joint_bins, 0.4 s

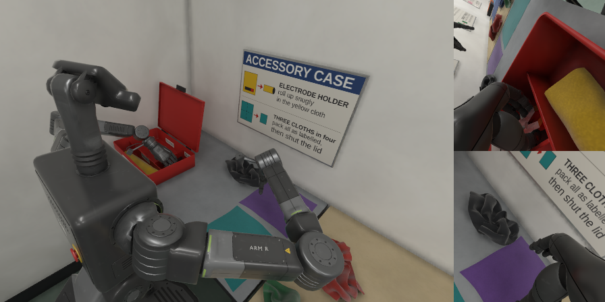R joints 80 50 -73 109 58 -66 40, 536 -166 971, 9 3 -100, 93 34 9, 96, tips 15 -12 123, 21 104 125, 4 107 125, -12 107 122, -27 101 104. L joints 56 82 -74 105 117 -41 -95, 414 344 829, 39 1 -92, -3 100 0, 29, tips 15 -27 124, 21 -71 125, 4 -71 125, -13 -72 121, -28 -74 110. Torso joints 274. Base. Camera -93 -482 1559, 64 54 -55, 67 -74 5

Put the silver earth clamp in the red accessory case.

128 128 128 128 128 128 128 255 128 128 128 128 128 128 128 128 128 128 128 128 128 128 128 128 128 128 128 128 128 128 96 127 141 130 129 124 128 128 127 128 128 128 128 128 128 128 128 128 128 128
